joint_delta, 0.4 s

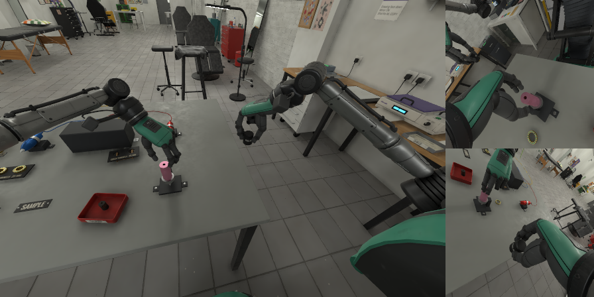R joints 43 64 -20 118 77 -78 3, 481 -248 996, 0 -1 -100, 82 58 0, 22, tips 15 28 124, 24 65 126, 6 66 125, -10 43 56, -22 42 51. L joints 94 18 -90 58 124 -85 -89, 532 16 921, 1 0 -100, 60 80 0, 42, tips 15 -18 125, 24 -75 126, 7 -76 125, -10 -40 66, -21 -40 59. Torso joints 234. Base. Head -20 34. Camera 143 -30 1292, 69 -28 -67, -33 -94 4

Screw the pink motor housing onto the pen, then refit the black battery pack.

R608362391489410443560485t502519494i498490497m500490496r500500500l500500500 L561715487743500630744499t500500500i500500500m500500500r500500500l500500500
